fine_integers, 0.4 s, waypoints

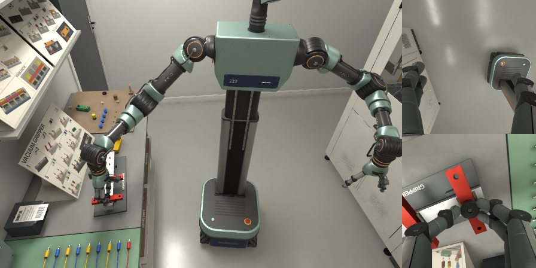R 481 -586 97, 5 -1 -100, 100 -4 5, 23, tips 0 -21 145, 12 19 146, -12 20 147. L 378 502 138, 0 0 -100, 0 -100 0, 126, tips 0 75 145, 12 -74 147, -12 -74 147. Base. Camera 1123 -143 1046, -75 -5 -66, -7 100 1
48141,-58630,9659,22316,21461,394,2295,0,-2077,14504,1151,1903,14620,-1152,1954,14661,37825,50224,13831,31408,0,-34,12610,0,7514,14544,1151,-7408,14653,-1152,-7408,14653,0,0,0

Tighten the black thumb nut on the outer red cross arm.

48121,-58637,9728,22286,21491,399,3601,0,-2753,14507,1151,2618,14620,-1151,2618,14659,37810,50228,13832,31397,-1,-34,12610,0,7514,14544,1151,-7408,14653,-1152,-7408,14653,-5,8,5
